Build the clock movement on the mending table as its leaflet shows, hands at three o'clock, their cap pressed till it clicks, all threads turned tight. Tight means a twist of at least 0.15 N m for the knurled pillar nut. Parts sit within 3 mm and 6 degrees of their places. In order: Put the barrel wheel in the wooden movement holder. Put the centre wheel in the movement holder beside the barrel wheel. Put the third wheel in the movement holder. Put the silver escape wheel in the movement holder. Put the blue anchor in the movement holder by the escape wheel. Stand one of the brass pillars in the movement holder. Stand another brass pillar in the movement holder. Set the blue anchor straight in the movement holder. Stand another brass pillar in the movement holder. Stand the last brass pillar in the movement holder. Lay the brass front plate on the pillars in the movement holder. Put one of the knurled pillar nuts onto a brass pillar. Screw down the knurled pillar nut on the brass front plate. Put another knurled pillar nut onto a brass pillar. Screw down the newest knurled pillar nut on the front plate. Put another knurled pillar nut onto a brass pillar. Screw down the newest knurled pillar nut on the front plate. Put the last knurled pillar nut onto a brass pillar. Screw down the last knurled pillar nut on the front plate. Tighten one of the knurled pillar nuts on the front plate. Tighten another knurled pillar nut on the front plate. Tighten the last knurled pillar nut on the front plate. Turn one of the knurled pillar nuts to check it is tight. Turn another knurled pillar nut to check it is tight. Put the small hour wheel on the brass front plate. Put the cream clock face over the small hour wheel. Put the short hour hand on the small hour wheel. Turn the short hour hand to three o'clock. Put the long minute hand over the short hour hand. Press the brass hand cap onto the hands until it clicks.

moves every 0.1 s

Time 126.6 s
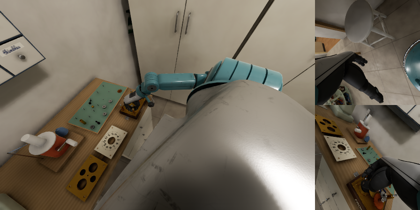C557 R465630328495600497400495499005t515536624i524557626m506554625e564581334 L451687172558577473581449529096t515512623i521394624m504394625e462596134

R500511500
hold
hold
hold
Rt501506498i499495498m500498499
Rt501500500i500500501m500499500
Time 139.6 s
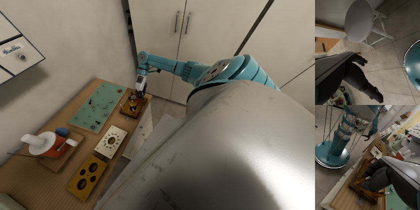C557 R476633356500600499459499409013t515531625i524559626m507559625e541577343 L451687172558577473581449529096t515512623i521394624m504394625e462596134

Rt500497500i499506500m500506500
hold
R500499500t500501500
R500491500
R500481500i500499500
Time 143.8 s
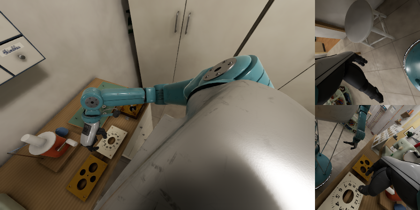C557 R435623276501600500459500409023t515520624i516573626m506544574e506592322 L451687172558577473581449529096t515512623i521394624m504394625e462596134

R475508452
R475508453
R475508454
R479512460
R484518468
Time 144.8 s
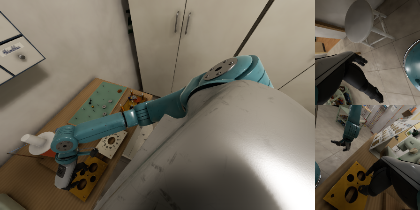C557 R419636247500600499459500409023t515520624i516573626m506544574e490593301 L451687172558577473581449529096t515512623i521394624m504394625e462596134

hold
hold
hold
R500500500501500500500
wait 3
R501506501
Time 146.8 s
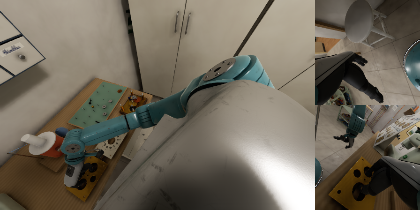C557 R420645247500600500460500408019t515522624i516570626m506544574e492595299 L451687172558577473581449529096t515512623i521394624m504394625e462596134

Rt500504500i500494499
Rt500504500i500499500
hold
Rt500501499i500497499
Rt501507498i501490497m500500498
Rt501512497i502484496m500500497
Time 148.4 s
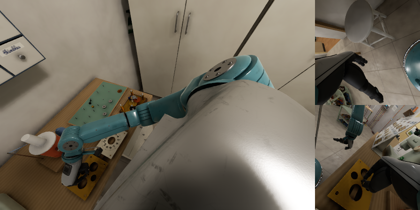C557 R421639249500600501460500408000t516540621i517553622m507544565e492595301 L451687172558577473581449529096t515512623i521394624m504394625e462596134

R508481520t500505499i500496499m500501498
R511487527t499490504i498509504m500500510
R508494519t499494504i498507504
R504498507t499497503i499504503
Rt500503501i500497501
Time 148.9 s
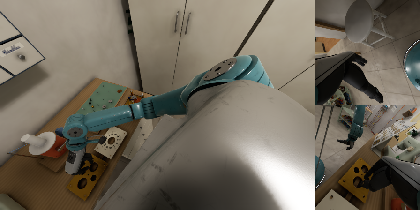C557 R424634257500600500460500408002t515534625i516560626m507544573e495594308 L451687172558577473581449529096t515512623i521394624m504394625e462596134

R500501500t500506500i501495500
R500500500t500506500i501494500
R499499498t500496500i500503500
R497497493t500489500i499510500
R494497487t500483500i499517500
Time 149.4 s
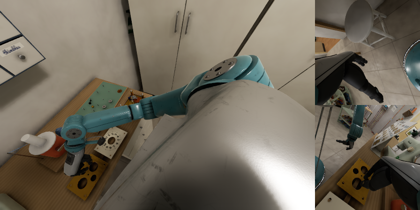C557 R424633255500600500460501408004t515533625i516561626m507544574e495594308 L451687172558577473581449529096t515512623i521394624m504394625e462596134

R492499480t500485500i499515500
R491501479
R493505485
R497507493
R500505498
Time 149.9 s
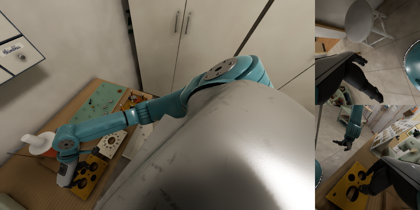C557 R421635248501600501460501408022t515521625i515573626m507544574e491593302 L451687172558577473581449529096t515512623i521394624m504394625e462596134

hold
hold
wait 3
R500507500
R499514500499500501500
R500517500
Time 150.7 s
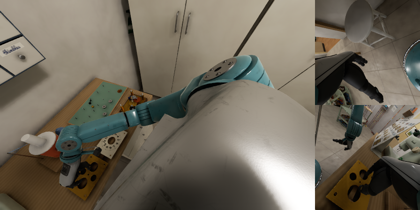C557 R420639248500600500460499408022t515521625i515573626m507544574e491594301 L451687172558577473581449529096t515512623i521394624m504394625e462596134

R500516500
R500515500500499500500
R499512500
R500507500
hold
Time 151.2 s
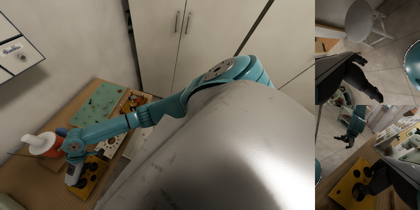C557 R420645248500600499461499408022t515521625i515573626m507544574e492595300 L451687172558577473581449529096t515512623i521394624m504394625e462596134

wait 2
Rt500507500i500493500
hold
Rt500507500i500493500
Rt500506500i500492500
Rt500504499i500494499
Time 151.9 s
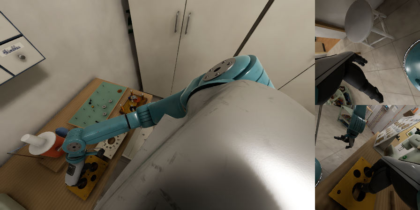C557 R420645248500600499461499408013t515527625i515567626m507544574e492595300 L451687172558577473581449529096t515512623i521394624m504394625e462596134

Rt501509497i502489496m500500498
Rt501515495i503484494m500500497
Rt501517495
Ri502484495m500500497
Rm500500497
Rm500500497
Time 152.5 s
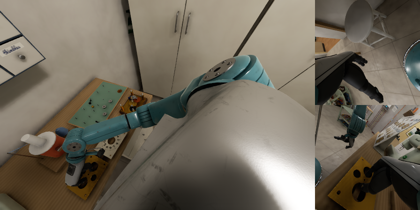C557 R420645248500600499461499408012t515527624i515565625m507544570e492595300 L451687172558577473581449529096t515512623i521394624m504394625e462596134

Rm500500497
hold
R500494500m500500497
R500485501
R502479505m500500497
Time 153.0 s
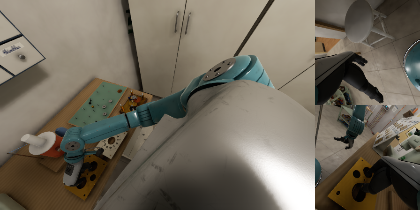C557 R421643248500600499461499408012t515527624i515565625m507544566e492595300 L451687172558577473581449529096t515512623i521394624m504394625e462596134

R505476511
R508479520
R511485528t502517495m500501498
R514489532
R514490533
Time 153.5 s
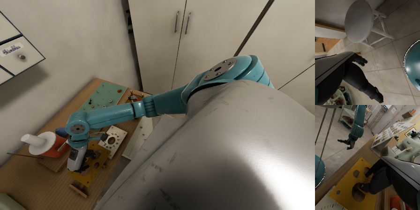C557 R426633261499600499461499408012t515527624i515565625m507545563e497594310 L451687172558577473581449529096t515512623i521394624m504394625e462596134

R514491533500499500500
R514491533
R514490534
R515490534
R514490534
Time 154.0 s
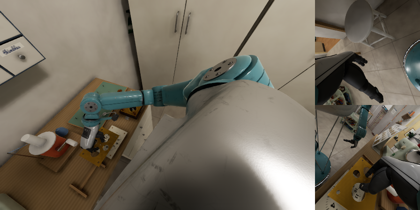C557 R433629277499600499461499408012t515527624i515565625m507545562e506592322 L451687172558577473581449529096t515512623i521394624m504394625e462596134

R514491533500499499500
R514491533
R514490533
R514490533
R514490534
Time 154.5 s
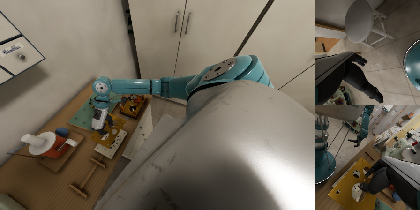C557 R441623297500600499462499407012t515527624i515565625m507545562e514588331 L451687172558577473581449529096t515512623i521394624m504394625e462596134

R514490534
R515490533500499500500
R514490533
R514491534
R514491534
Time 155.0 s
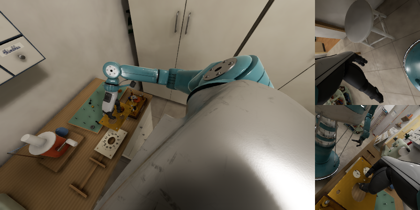C557 R448619315499600499463499407012t515527624i515565625m507545562e523583338 L451687172558577473581449529096t515512623i521394624m504394625e462596134

R514490533
R514490533
R514490534
R514490534500499500500
R514490533
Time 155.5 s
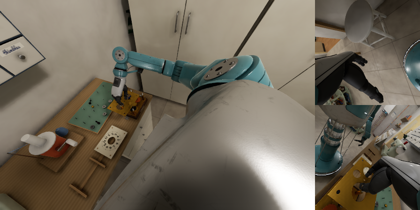C557 R455614333499600499464499407012t515527624i515565625m507545562e529577343 L451687172558577473581449529096t515512623i521394624m504394625e462596134

R513492531
R512494528
R510499522
R507507516
R504513510t500516495
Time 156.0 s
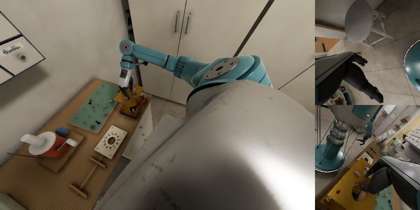C557 R460614344499600499464498407012t516527624i515565625m507545562e531573346 L451687172558577473581449529096t515512623i521394624m504394625e462596134

R502513504
R500509500
R500504500501500500500
R500500500
hold
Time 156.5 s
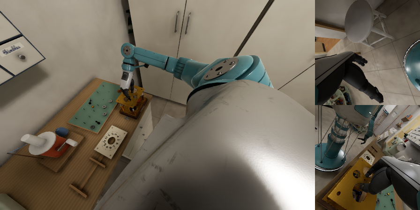C557 R461618345499600500464499407012t514527624i515565625m507545562e531574345 L451687172558577473581449529096t515512623i521394624m504394625e462596134

hold
hold
hold
hold
hold
